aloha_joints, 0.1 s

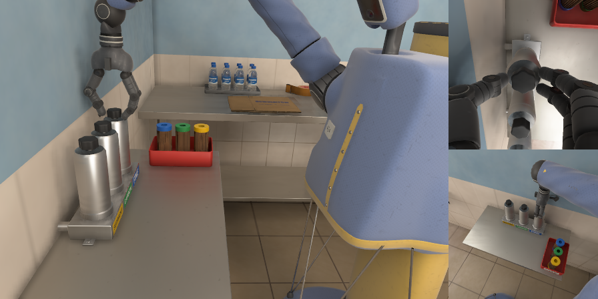R joints 143 22 -136 101 -59 40 -14, 771 -151 232, 4 -1 -100, -100 8 -4, 46, tips 0 -35 176, 15 34 178, -15 34 178. Torso joints 463. Base. Camera 583 807 511, -13 -91 -39, -99 12 5
[2.499, 0.378, -2.370, 1.771, -1.038, 0.704, -0.240, 0.30, 0.000, -0.035, 0.176, 0.015, 0.034, 0.178, -0.015, 0.034, 0.178, 0.463, 0.000, 0.000, 0.000]

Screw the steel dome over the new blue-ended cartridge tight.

[2.529, 0.351, -2.429, 1.778, -0.963, 0.726, -0.622, 0.29, 0.000, -0.032, 0.176, 0.015, 0.030, 0.178, -0.015, 0.030, 0.178, 0.465, 0.000, 0.000, 0.000]
